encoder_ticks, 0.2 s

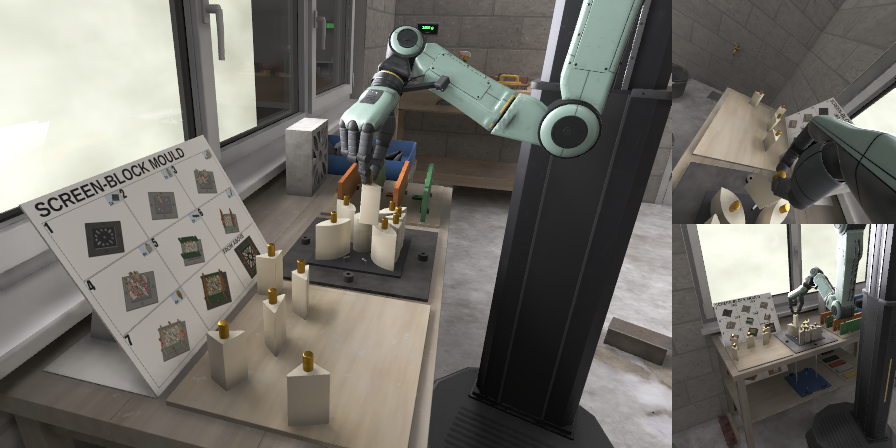R joints 82 -2 119 41 -102 -61, 269 -336 213, 7 0 -100, 99 -10 7, 0, tips 20 41 148, 22 67 150, 8 54 76, -13 52 67. Torso joints 765. Base. Camera 1012 54 466, -78 -48 -40, -53 84 2
2978,2026,3404,2509,887,1350,0,20,41,148,22,67,150,8,54,76,-13,52,67,765,0,0,2048

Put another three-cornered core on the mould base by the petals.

2980,2021,3394,2499,901,1333,0,22,57,143,25,51,144,8,53,76,-13,52,67,765,0,0,2048
